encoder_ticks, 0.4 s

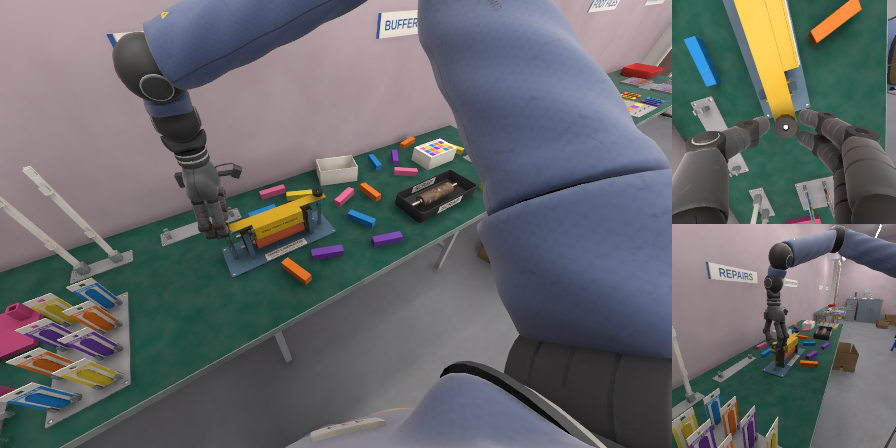R joints 119 13 -113 109 -65 22 15, 665 73 913, 0 1 -100, -99 16 0, 37, tips 0 -30 177, 15 28 177, -15 29 178. Torso joints 550. Base. Camera 132 -32 1368, 66 -26 -71, -36 -93 0
3406,2196,765,3291,1305,2296,2217,37,0,-30,177,15,28,177,-15,29,178,550,0,0,2048

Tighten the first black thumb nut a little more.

3441,2203,785,3285,1285,2338,2170,67,0,-47,177,15,45,178,-15,46,178,550,0,0,2048
